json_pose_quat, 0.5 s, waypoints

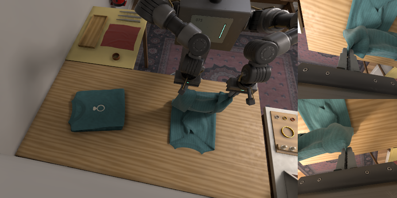R 507 -92 296, -12 0 -99, 0 -100 0, 4. L 505 139 295, -12 0 -99, 1 -100 0, 5. Base. Camera 960 -161 1016, -44 -11 -89, -19 98 -3
{"right": {"position": [0.507, -0.092, 0.296], "rotation": [0.002, 0.998, 0.000, -0.061], "gripper": 0.004}, "left": {"position": [0.505, 0.139, 0.295], "rotation": [0.001, -0.998, -0.004, 0.062], "gripper": 0.005}, "base": [0.000, 0.000, 0.000]}

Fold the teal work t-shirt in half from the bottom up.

{"right": {"position": [0.412, -0.091, 0.312], "rotation": [0.004, 0.989, 0.000, -0.147], "gripper": 0.000}, "left": {"position": [0.410, 0.138, 0.312], "rotation": [-0.001, -0.989, -0.004, 0.148], "gripper": 0.007}}
